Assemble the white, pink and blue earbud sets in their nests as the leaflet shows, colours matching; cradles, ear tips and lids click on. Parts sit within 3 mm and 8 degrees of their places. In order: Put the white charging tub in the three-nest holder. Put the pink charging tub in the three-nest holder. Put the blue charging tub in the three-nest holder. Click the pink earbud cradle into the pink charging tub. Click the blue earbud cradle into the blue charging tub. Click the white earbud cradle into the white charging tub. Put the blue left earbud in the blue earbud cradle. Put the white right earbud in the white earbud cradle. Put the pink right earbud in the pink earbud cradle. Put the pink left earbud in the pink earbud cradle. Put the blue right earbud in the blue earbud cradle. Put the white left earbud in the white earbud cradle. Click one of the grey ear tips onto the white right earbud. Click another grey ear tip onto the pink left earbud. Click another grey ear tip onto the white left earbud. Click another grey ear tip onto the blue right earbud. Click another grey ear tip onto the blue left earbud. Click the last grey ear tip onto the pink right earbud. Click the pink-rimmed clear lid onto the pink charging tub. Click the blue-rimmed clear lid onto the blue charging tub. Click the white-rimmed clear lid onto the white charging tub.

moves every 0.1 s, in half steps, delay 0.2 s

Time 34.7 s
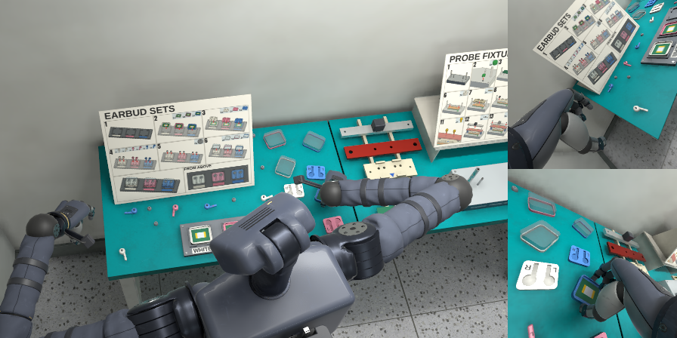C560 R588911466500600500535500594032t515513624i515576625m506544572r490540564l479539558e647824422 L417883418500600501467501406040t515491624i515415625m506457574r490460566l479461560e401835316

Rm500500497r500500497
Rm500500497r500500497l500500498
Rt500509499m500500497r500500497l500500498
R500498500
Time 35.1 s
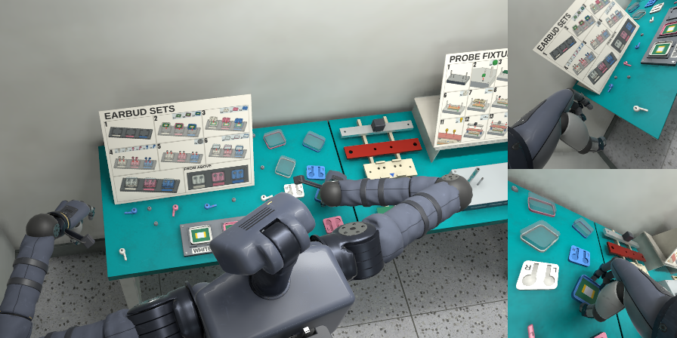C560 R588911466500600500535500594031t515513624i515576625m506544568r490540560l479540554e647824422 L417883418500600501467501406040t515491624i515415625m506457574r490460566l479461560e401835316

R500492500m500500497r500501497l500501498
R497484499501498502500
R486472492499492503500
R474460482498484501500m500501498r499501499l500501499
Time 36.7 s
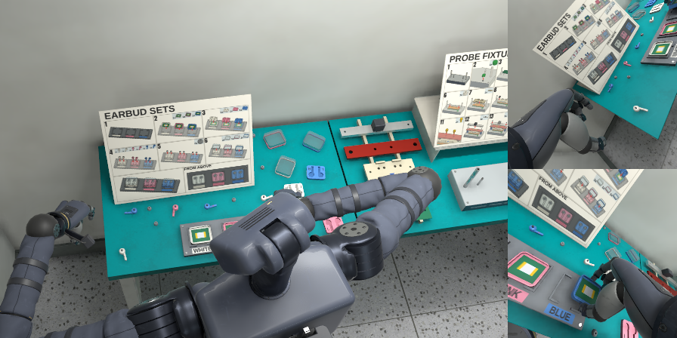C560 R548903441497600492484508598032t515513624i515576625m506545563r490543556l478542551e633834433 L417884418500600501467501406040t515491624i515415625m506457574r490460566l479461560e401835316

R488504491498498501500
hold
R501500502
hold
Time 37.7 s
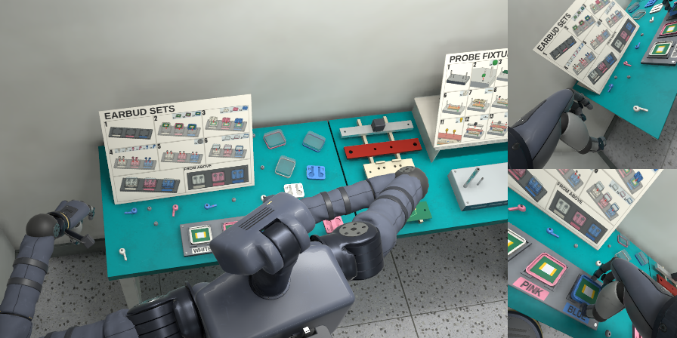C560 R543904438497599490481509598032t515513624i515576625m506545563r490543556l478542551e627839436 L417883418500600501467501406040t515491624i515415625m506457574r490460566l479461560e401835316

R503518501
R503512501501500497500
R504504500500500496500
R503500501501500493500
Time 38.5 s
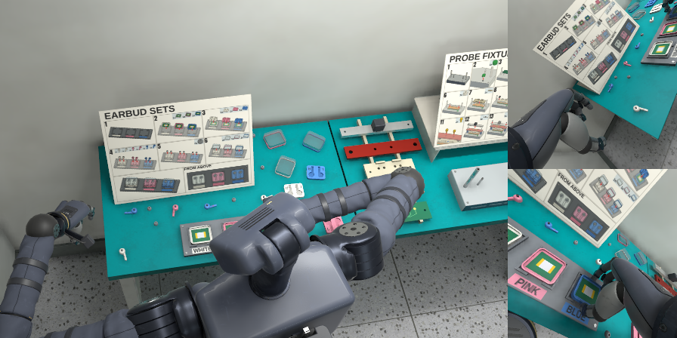C560 R543907438503600492482509598032t515513624i515576625m506545563r490543556l478542551e624841437 L417884418501600501467501406040t515491624i515415625m506457574r490460566l479461560e401835316

R500506496516500505500t501509500
R500506496514500504500
R501506497
hold
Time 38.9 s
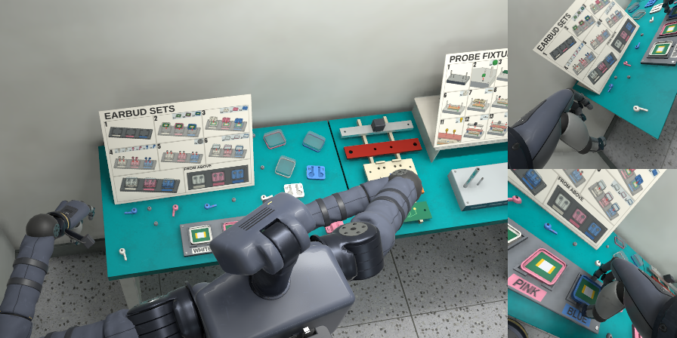C560 R543908438501600500482501598032t515513624i515575625m506545563r490543556l478542551e624843436 L417883418500600501467501406040t515491624i515415625m506457574r490460566l479461560e401835316

hold
hold
Rt501505500i500496500
R500498500t500499500i500499500
R500496500t500498500i500501500
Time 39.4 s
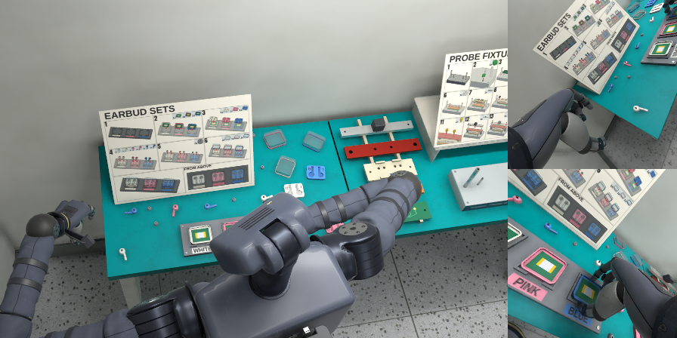C560 R543909438501600501482499598032t515513625i515575625m506545563r490543556l478542551e624844435 L417883418500600501467501406040t515491624i515415625m506457574r490460566l479461560e401835316

R500492500t500497500i500502500
R500484500t500497500i500504500
R504480500t500495500i500508500m500499503r500499502l500499501
R517486502500498500500t500498500m500500506r500497503l501498505
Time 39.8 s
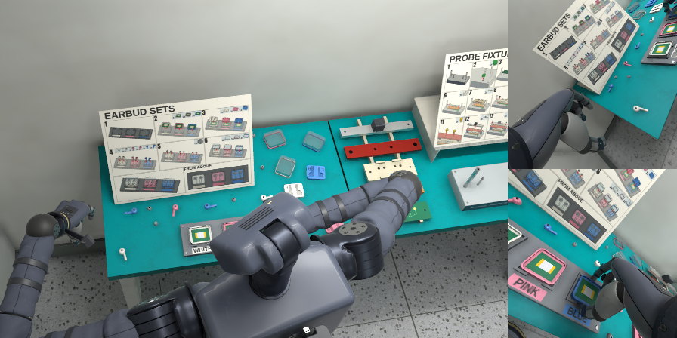C560 R543907438501600501482499598037t515510625i515578626m506545563r490543556l478542551e624843435 L417883418500600501467501406040t515491624i515415625m506457574r490460566l479461560e401835316

R536494503m500500506r500499505l500499503
R562498504500498500500t500501500m500500506r500499503l501499505e561452475
R584500506500496500500m500499505r500500502l501499504
R596500508m500499504r500501504
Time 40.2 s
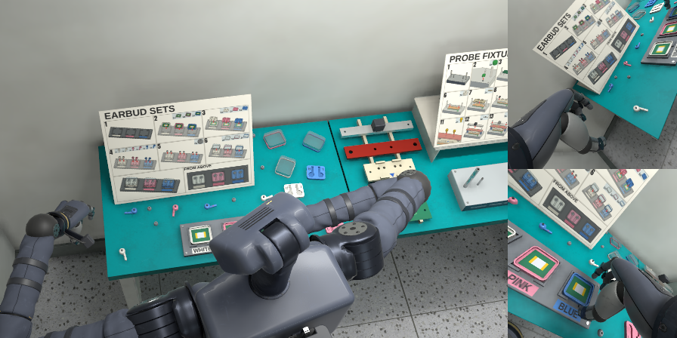C560 R551905439501600501480499598042t516508625i515585626m506544570r490541560l478540555e632837432 L417884418501600501467501406040t515491624i515415625m506457574r490460566l479461560e401835316

R601500508498496501500r500501504l500499502
R601498508m500500501r500500502l500500502
R599498509500496500500r500499501l500500501
R592500508500496500500t500501500r500499501
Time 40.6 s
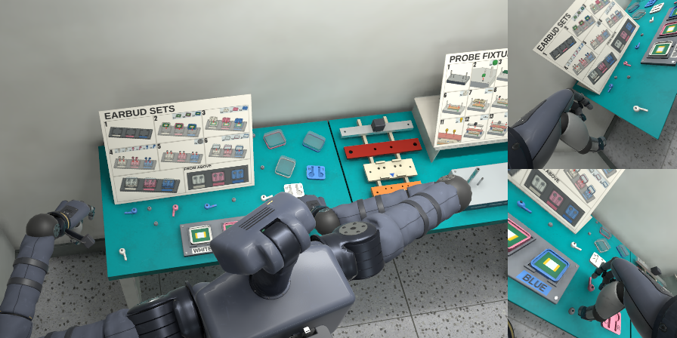C560 R572905440500600500478500597041t515508625i515585626m506543574r490542564l479539559e650820418 L417883418501600501467501406040t515491624i515415625m506457574r490460566l479461560e401835316

R581500505
R559500503500498500500r500499501
R539500504
R518500504r500500501
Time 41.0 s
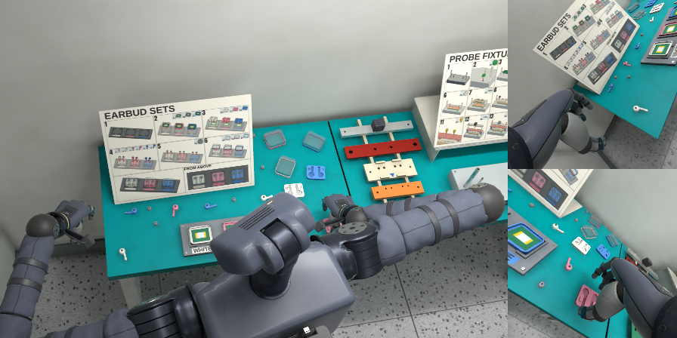C560 R590905442500600500475500597040t515509625i515585626m506543574r490540565l479539559e658806405 L417883417501600501467501406040t515491624i515415625m506457574r490460566l479461560e401835316

hold
hold
hold
hold
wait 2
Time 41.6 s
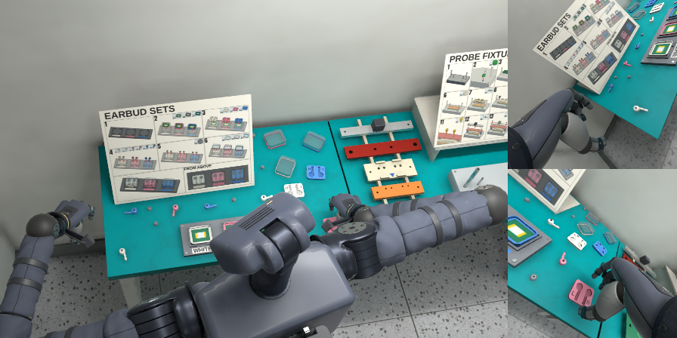C560 R592905442501600500475500597040t515509625i515585626m506543574r490540566l479539559e658804404 L417883418500600501467501406040t515491624i515415625m506457574r490460566l479461560e401835316

R502512499
R501522497
R499528498
R500528500
R500520500
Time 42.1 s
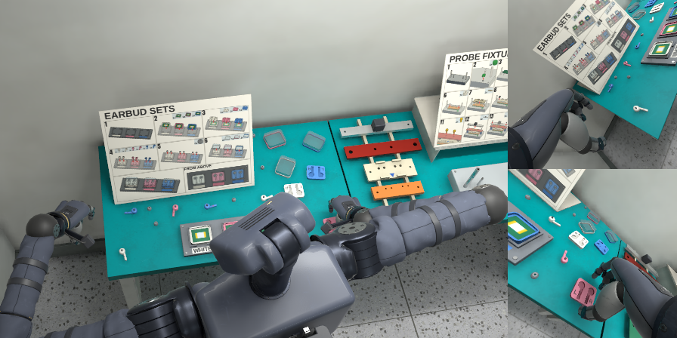C560 R592909442501600500475500597040t515509625i515585626m506543574r490540566l479539559e657807406 L417883418500600501467501406040t515491624i515415625m506457574r490460566l479461560e401835316

R500512500
R502506499
hold
R500500500498500501500t500499500
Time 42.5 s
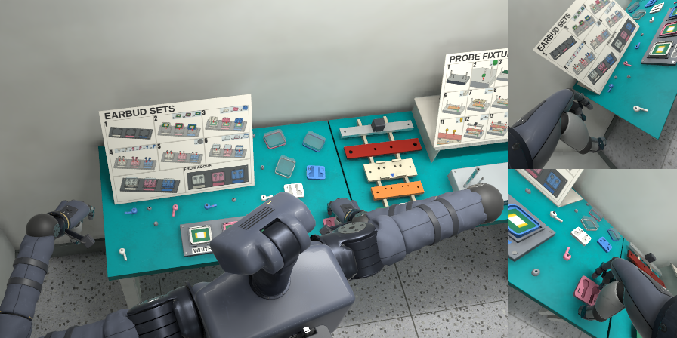C560 R592912442500600500475500597040t515509625i515585626m506543574r490540566l479539559e657809408 L417883418500600501467501406040t515491624i515415625m506457574r490460566l479461560e401835316

Rt500504500i501495500m500500499r500500499l500500499
Rt500507500i501491500m500500497r500500497l501500497
Rt500503500i500495500
Rt500504499i500494499m500500497r500500497l501500497
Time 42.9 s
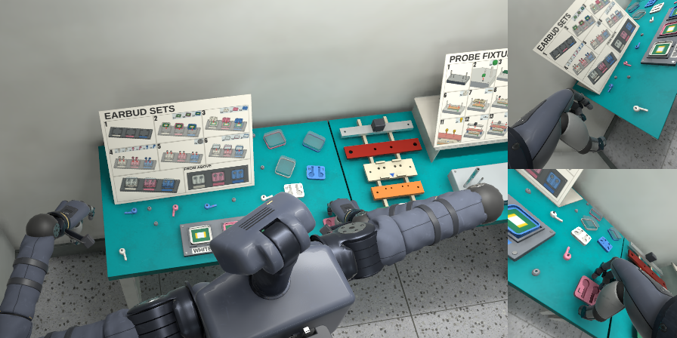C560 R592912442500600500475500597036t516512625i516582626m506543573r490540565l479539558e657809408 L417883418500600501467501406040t515491624i515415625m506457574r490460566l479461560e401835316

R502502499t500505499i500495499m500500497r500500497l500500498
Ri500495499m500500497r500500497l500500498
Rt500505500i500495500m500500497l500501498
Ri500495500m500501498r500501498
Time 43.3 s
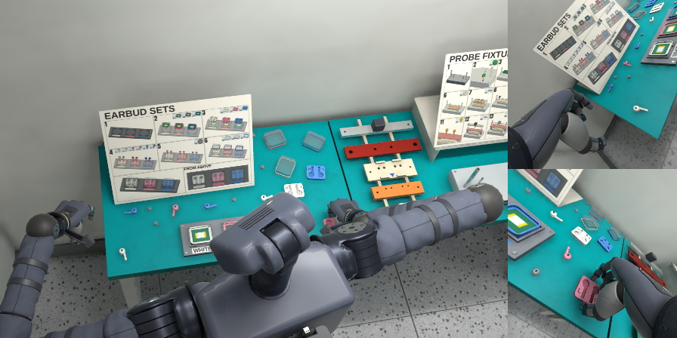C560 R592912442500600500475500597028t515517624i515576625m506543569r490540561l479539555e657809408 L417883418500600501467501406040t515491624i515415625m506457574r490460566l479461560e401835316

Rt500505500i500495500
Rt500505499i500494499
Rt500506499i501493499r499501499
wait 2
R500500500
R500498500
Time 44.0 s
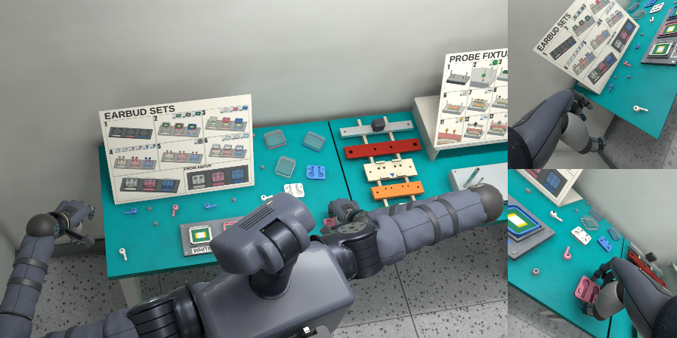C560 R592912442500600500475500597027t515517624i515575625m506544567r490541559l479540554e657809408 L417883418500600501467501406040t515491624i515415625m506457574r490460566l479461560e401835316

R500494500
R496486500
R483472503
R466460505
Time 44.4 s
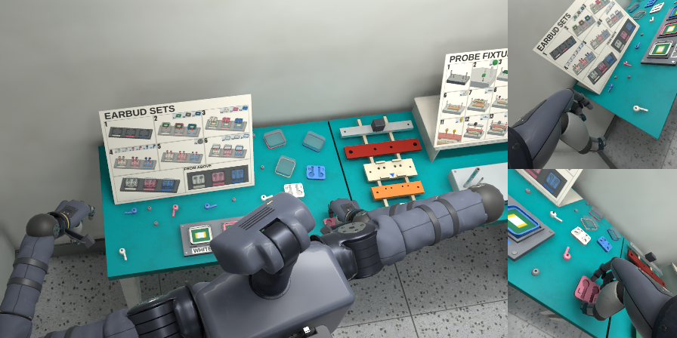C560 R592911442500600499475501597027t515517624i515575625m506544567r490542559l479540554e657808407 L417883418500600501467501406040t515491624i515415625m506457574r490460566l479461560e401835316

R443456509498502501500
R424460511
R412476510496502500500
R409494505496502500500
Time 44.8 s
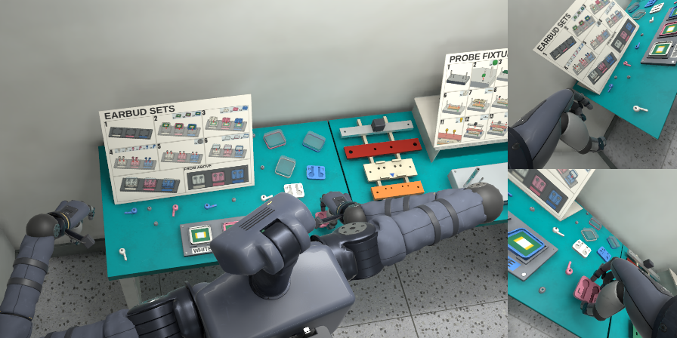C560 R583902443500600499476501597027t515517624i516575625m506544567r490542559l479540554e656809408 L417883417500600501467501406040t515491624i515415625m506457574r490460566l479461560e401835316

R407500502497502502500e441566574
R407500497497502502500
R407498493
R408500487497502499500
